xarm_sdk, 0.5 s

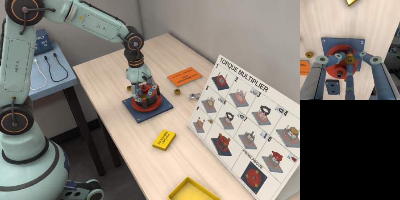R 419 -43 98, 0 0 -100, -89 46 -1, 25, tips 0 -21 146, 18 10 147, -18 10 147. Base. Camera 125 -910 791, 27 74 -62, 89 -44 -14
arm.set_servo_cartesian([419.5, -42.9, 98.2, -179.6, -0.1, -117.6])
arm.set_gripper_position(152)
arm.move_thumb(0.0, -21.0, 146.2)
arm.move_index(17.8, 10.0, 146.8)
arm.move_middle(-18.1, 9.9, 146.9)
base.move(0.0, 0.0, 0.0)

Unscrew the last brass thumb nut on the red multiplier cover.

arm.set_servo_cartesian([418.5, -43.7, 100.6, -179.6, 0.8, -185.2])
arm.set_gripper_position(204)
arm.move_thumb(0.0, -23.9, 146.1)
arm.move_index(21.5, 12.3, 146.6)
arm.move_middle(-22.3, 12.7, 146.7)
